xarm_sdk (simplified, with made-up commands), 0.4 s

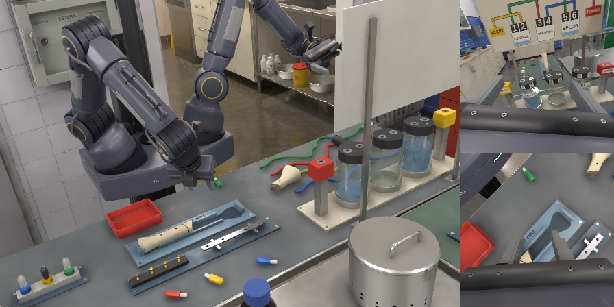R 413 -33 124, -37 35 -86, 69 73 -1, 46. L 314 534 298, 100 -4 -8, -7 -96 -27, 110. Base. Camera 1340 -429 741, -78 41 -47, 51 86 -9
right.set_servo_cartesian([412.5, -32.8, 124.4, -179.7, -30.4, 136.4])
right.set_gripper_position(353)
left.set_servo_cartesian([313.7, 533.6, 298.3, -106.2, -73.4, -77.0])
left.set_gripper_position(850)
base.move(0.0, 0.0, 0.0)

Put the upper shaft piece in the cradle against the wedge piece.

right.set_servo_cartesian([407.9, 14.1, 123.7, -179.8, -27.6, 164.0])
left.set_servo_cartesian([319.2, 544.5, 297.6, -105.8, -73.3, -77.1])
base.move(-0.1, 0.0, 0.0)
